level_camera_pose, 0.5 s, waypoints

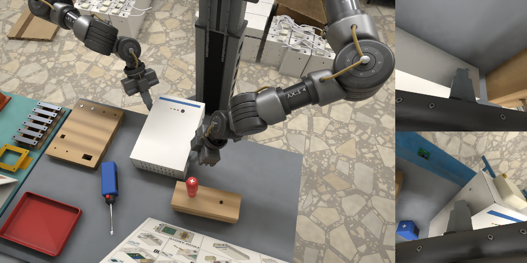R -165 736 535, 25 88 -41, 85 1 53, 0. L -12 739 335, -44 90 -5, 9 -1 -100, 0. Base. Camera 794, 0 86 51, 100 0 0
R459684384525588459585501553000 L497685334456590495509499400000 B500500500

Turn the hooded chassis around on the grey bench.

R477684389527587459584500554000 L480684329455589496509500400000
